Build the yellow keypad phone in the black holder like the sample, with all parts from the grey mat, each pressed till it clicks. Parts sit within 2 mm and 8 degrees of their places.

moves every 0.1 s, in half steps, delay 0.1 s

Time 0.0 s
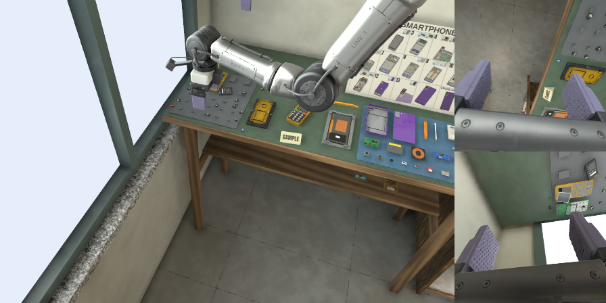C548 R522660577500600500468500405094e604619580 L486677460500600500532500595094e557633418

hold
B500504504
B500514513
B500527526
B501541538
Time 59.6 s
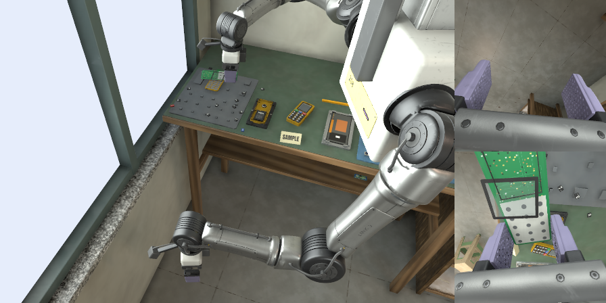C548 R505688503500600500507500600051e562633561 L479747362497600502496498600094e560702346

L458514609527496527500e489496510
L461510622532494528500e489496512
L469508616533494524500e489496512
L478504595528494519500e492498508
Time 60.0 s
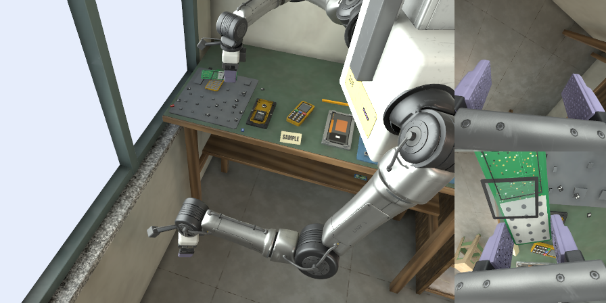C548 R505688503500600500507500600051e562633561 L471749385479596521495478597094e558701348

L487500565522494511500e495498505
L495500532
hold
L500500500501500502500
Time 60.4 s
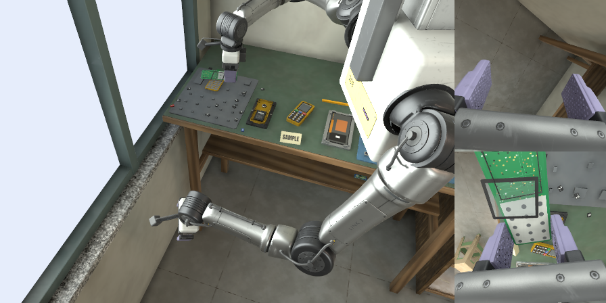C548 R505688503500600500507500600051e562633561 L468750396472591531494466594094e556700349

hold
L500500500500500500500
L498500501500500500500
L492498506499504506500
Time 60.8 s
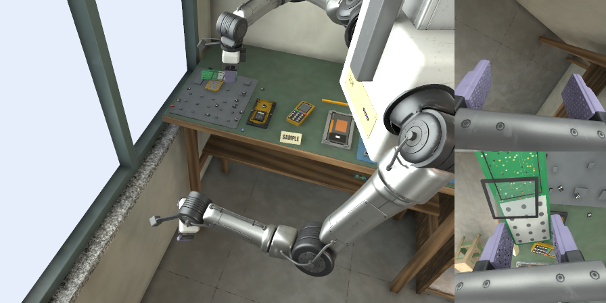C548 R505688503500600500507500600051e562633561 L468750396472590532494465594094e557701349

L484494515494508515500
L473486527492514527500
L462478538489520537500
L456470547485526546500
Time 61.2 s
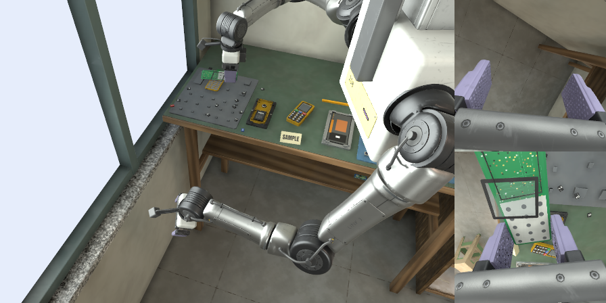C548 R505688503500600500507500600051e562633561 L464748400462587531506469595094e556700350

L453460561483534556500
L454446575481540563500
L460434591480544569500
L471422606478550577500
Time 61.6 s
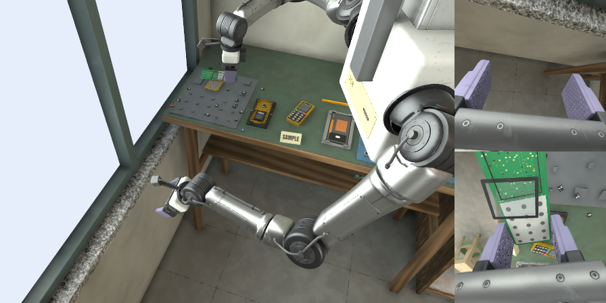C548 R505688503500600500507500600051e562633561 L455738414437570534539490592094e553699353

L487414620477554583500
L501402630478558587500
L513384637479560590500
L526370637483562592500
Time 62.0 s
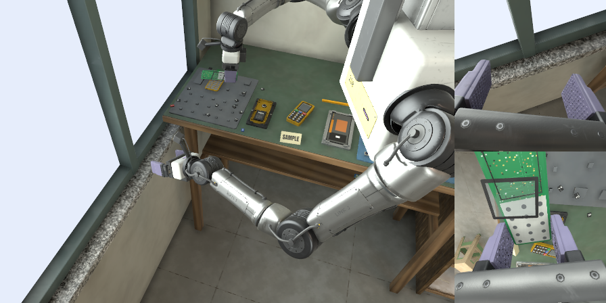C548 R505688503500600500507500600051e562633561 L453719439423533555564535568094e549697358

L544368636485564593500
L567382628483566591500
L584408614483566582500e449462515
L595436596481564574500e457464517
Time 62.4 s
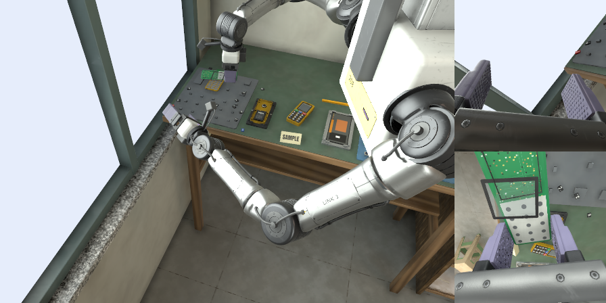C548 R505688503500600500507500600051e562633561 L464694467447496585548581534094e540691362

R500500500 L599464578479560563500e463468516
L591480558481554555500
L577496540483546545500
L562504527486538536500e479480510
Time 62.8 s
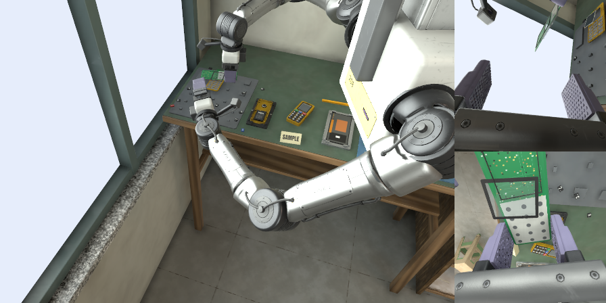C548 R505688503500600500507500600051e562633561 L484687481488494599516598508094e532684365

L545506517488528524500e488486507
L527504508492516515500
hold
L502502500500502502500
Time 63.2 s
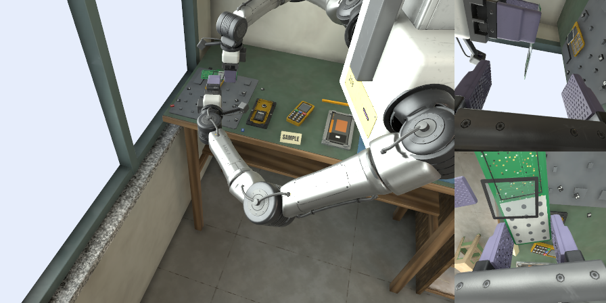C548 R505688503500600500507500600051e562633561 L492688484506500600500600500094e529681366

hold
hold
L500500502500500500460
L501500506500500500460
L501498513500500500460
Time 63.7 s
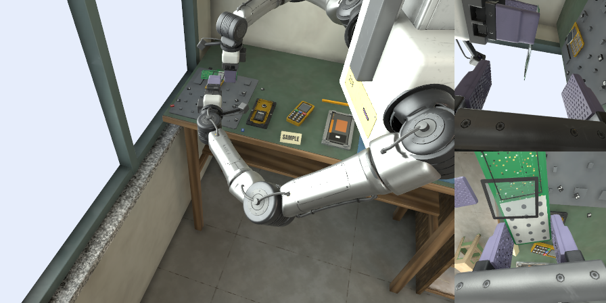C548 R505688503500600500507500600051e562633561 L492688484506500600500600500094e529680367

L500498518
L499500520
L501500523500500498460
L501500521500500498460
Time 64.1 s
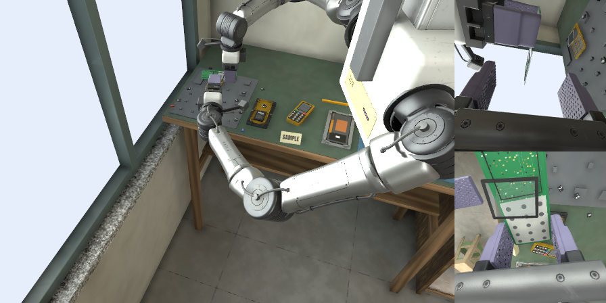C548 R505688503500600500507500600051e562633561 L493688488506500600500600500078e529680370

L501500521500500500460
L501500515500500500460
L500500510500500500465
hold
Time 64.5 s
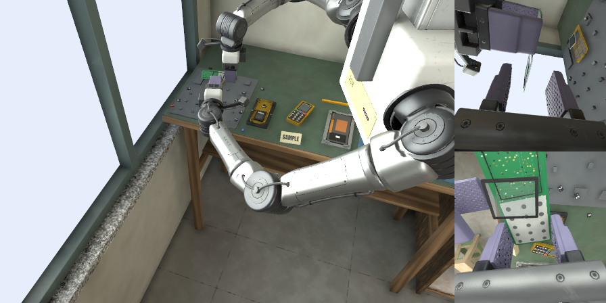C548 R505688503500600500507500600051e562633561 L493688492507500600500600500042e529679375

hold
hold
hold
L501500502500500500492
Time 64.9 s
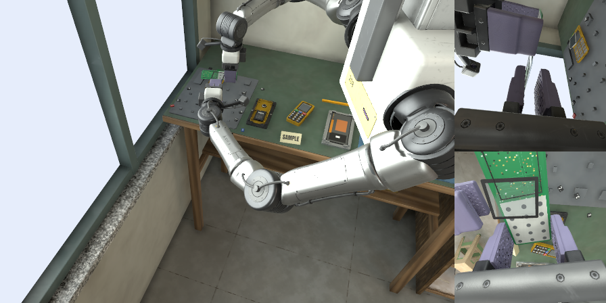C548 R505688503500600500507500600051e562633561 L493688493507500600500600500016e529679375

L501498506
L500498510498500500500
L499498514
L500500516498500501500
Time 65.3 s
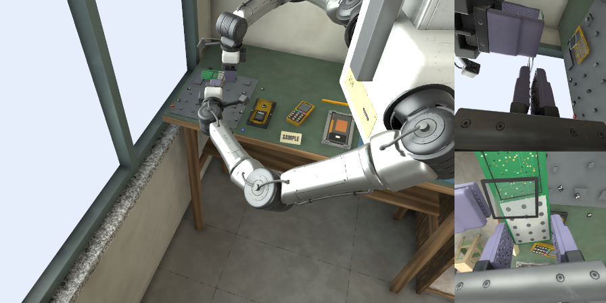C548 R505688503500600500507500600051e562633561 L493688494506500600501600500006e529679376

L502500517498500501500
L501498513
L500498508
hold
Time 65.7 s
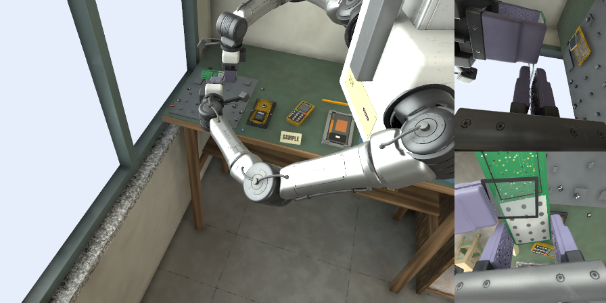C548 R505688503500600500507500600051e562633561 L493687497507502600500600498006e529677379

hold
hold
L500500500500500500494
hold
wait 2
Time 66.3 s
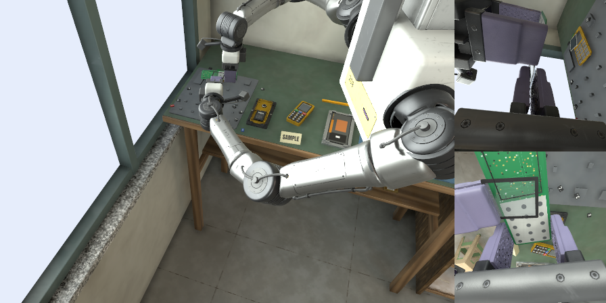C548 R505688503500600500507500600051e562633561 L493687497506502600500600498006e529677380

L500500500
hold
R500500500502500500500
hold
hold
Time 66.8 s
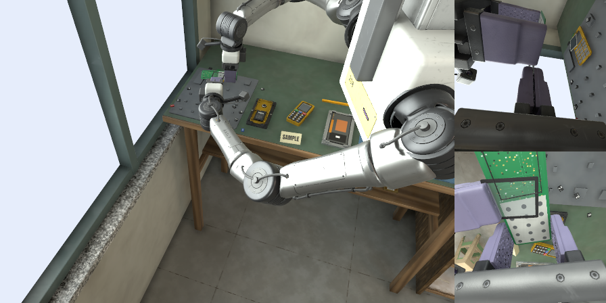C548 R505688503500600500507500600051e562633561 L493687497506502600500600498000e529677380

R501500504
R501500506
R502502509
R502502511
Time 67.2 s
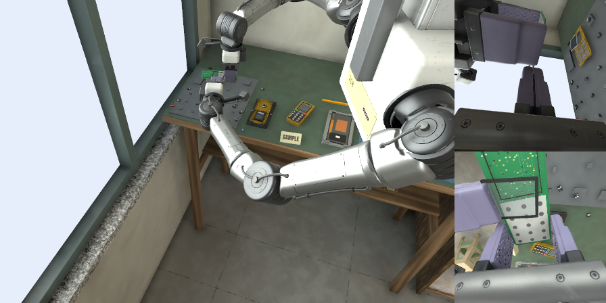C548 R505688503500600500506500600051e562633561 L493687498506502600500600499000e529677380

R502500511
R501500513
R501502515
R503502515
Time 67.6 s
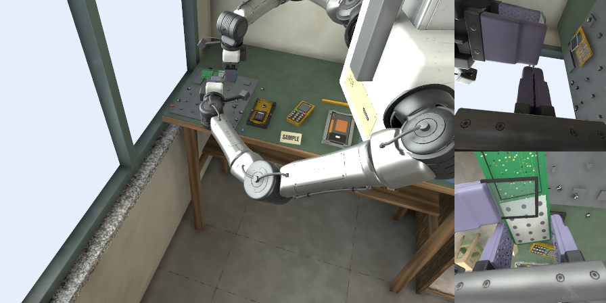C548 R505688504500600499506501600051e563632561 L493687498506502600500600498000e529677380

hold
R501500513
hold
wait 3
L494502488498502500500
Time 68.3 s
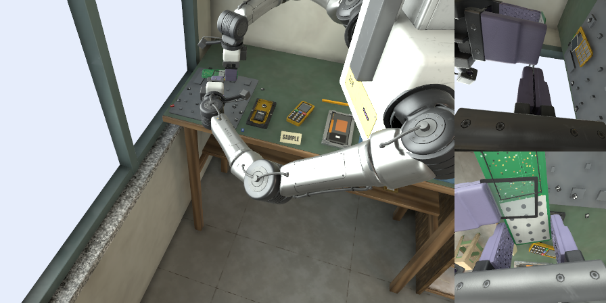C548 R506688505500600499505501600051e564632562 L494687499506501600500600499000e529677381

hold
hold
R501502513
hold
hold
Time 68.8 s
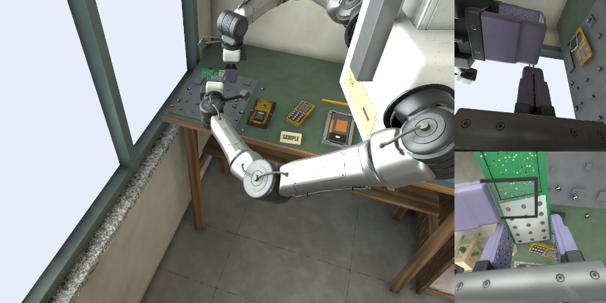C548 R506688505500600498505502600051e564632562 L494687499506502600499600498000e529677381

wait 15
R501502513
hold
hold
hold
hold
hold
hold
hold
hold
hold
hold
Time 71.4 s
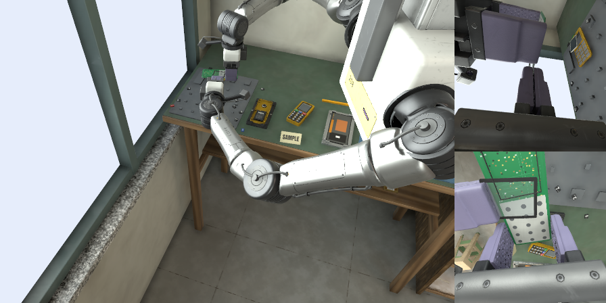C548 R506688505500600499504502600051e564631562 L494687499507502600499600498000e529677381

hold
hold
hold
R501500513
hold
hold
R499502512
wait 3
R501502513
hold
R501502515
hold
hold
R501500515
hold
R501502515
R501502515
hold
hold
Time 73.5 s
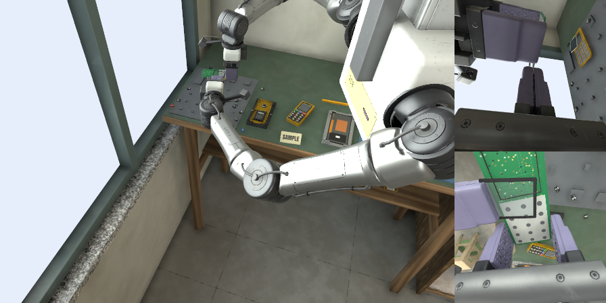C548 R506688506500600498504502600051e565631562 L494687499507502600499600498000e529677381

hold
hold
hold
hold
R501502515
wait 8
R500502516
hold
hold
hold
hold
hold
hold
R501502515504506499500
R500502516504504499500
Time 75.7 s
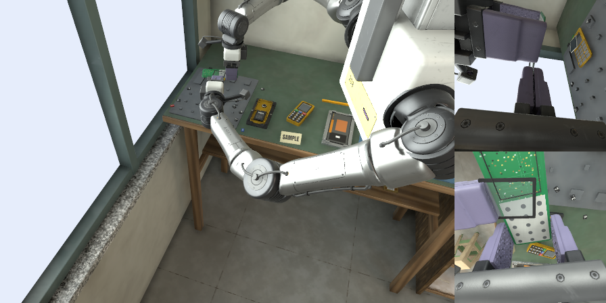C548 R506688506499600498504502600051e565631562 L494687499507502600499600498000e529677381

R500500516504502499500
R500500516506500499500
R500502516506500499500
R500502516504500499500
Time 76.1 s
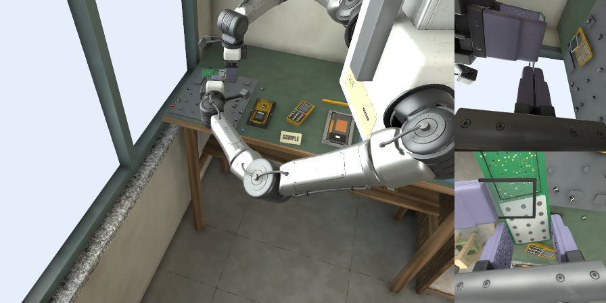C548 R506688506500600498501502600051e565631562 L494687499506502600499600498000e529677381

R502502517504498499500
R502502517506498499500
R502502517506498499500
R501502515
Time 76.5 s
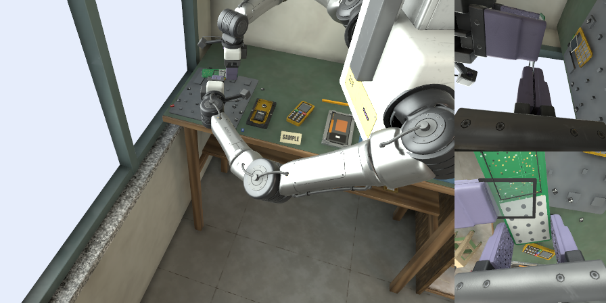C548 R506688507499600498498502600051e566630562 L494687499506502600499600498000e529677381

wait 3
R501502513504504499500
R499502512504506499500
hold
R499500514
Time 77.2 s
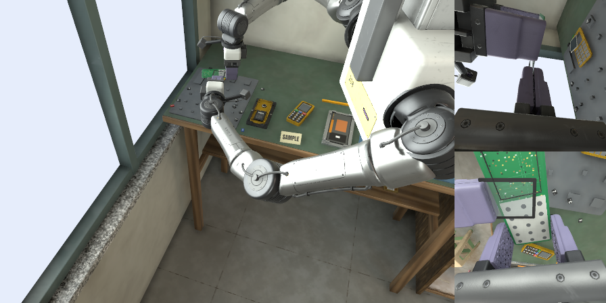C548 R506688507499600498497502600051e565631562 L494687499506502600499600498000e529677381

R499500514504508499500
R497500514
hold
R497502514
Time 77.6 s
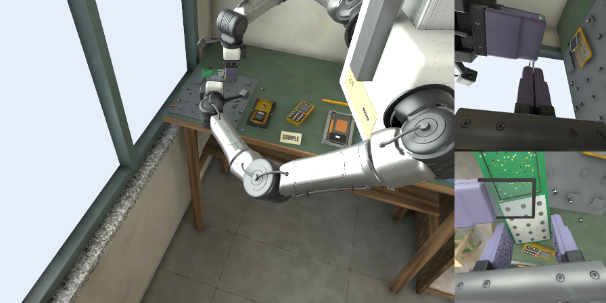C548 R505688507500600498497502600051e565631562 L494687499507502600500600498000e529677381

R497502514
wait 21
R497500514
hold
hold
hold
hold
hold
hold
R498502516
hold
hold
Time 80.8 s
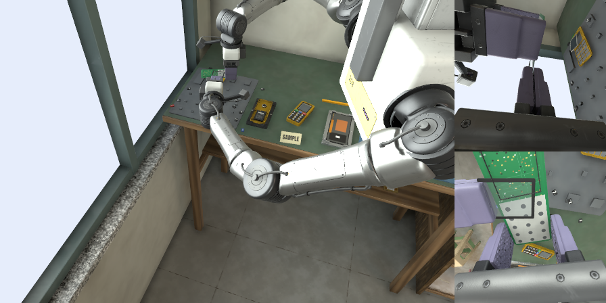C548 R505688507500600498497502600051e565631562 L493687499506502600500600498000e529677381

R496500516506510499500
hold
hold
hold
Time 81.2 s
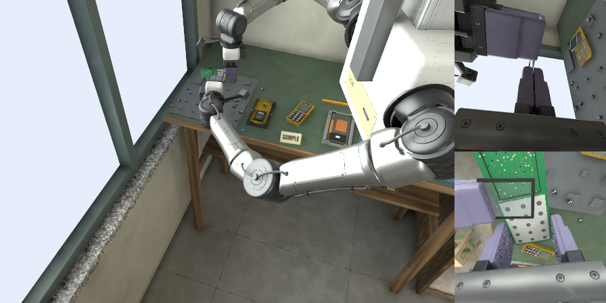C548 R505688507500600498497502600051e565631562 L493687499506502600500600498000e529677381

R498502518
hold
hold
hold
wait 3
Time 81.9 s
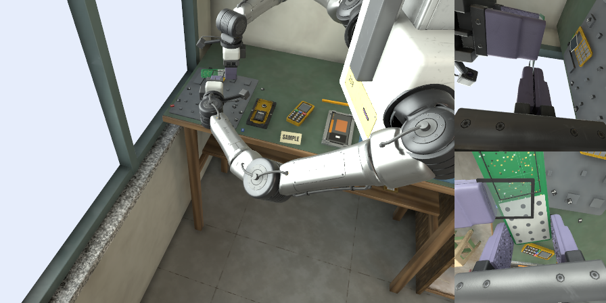C548 R505688507500600498497502600051e565631562 L493687499506502600500600498000e529676381

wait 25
R496500516504510501500
hold
hold
hold
hold
hold
hold
hold
hold
hold
hold
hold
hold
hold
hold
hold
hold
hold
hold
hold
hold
R498500516506510499500
hold
hold
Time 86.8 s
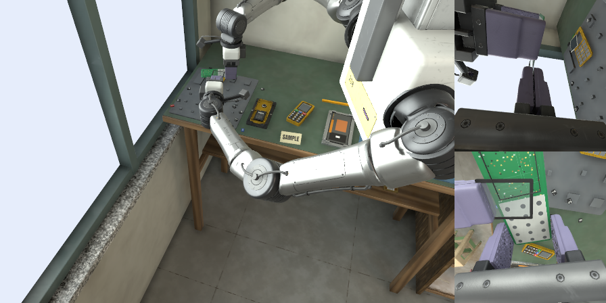C548 R505688507500600498498502600051e565631562 L493687499507502600500600498000e529676381

R496502516
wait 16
R498500516
hold
hold
hold
hold
hold
hold
hold
hold
hold
hold
hold
R498502516504510501500
hold
hold
hold
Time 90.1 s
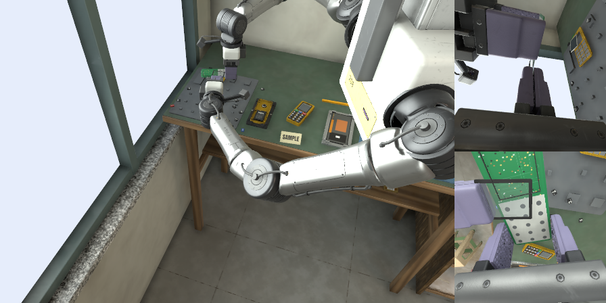C548 R505688507500600497499503600051e566630562 L493687499507502600500600498000e529676381

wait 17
R496500516506510499500
hold
hold
hold
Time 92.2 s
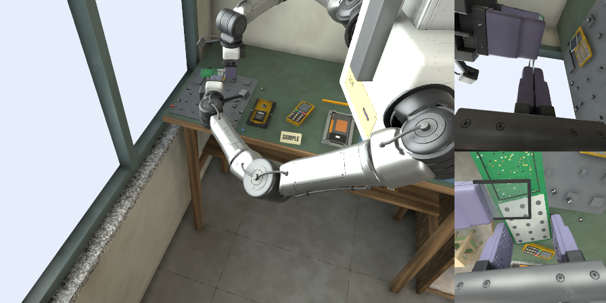C548 R505688508500600498499502600052e565630562 L493687499506502600500600498000e529677381

hold
hold
hold
hold
hold
hold
hold
hold
hold
hold
R498500516
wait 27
R498502516
hold
hold
hold
hold
hold
hold
hold
hold
R498500516
hold
hold
hold
hold
hold
R498500516506510501500
hold
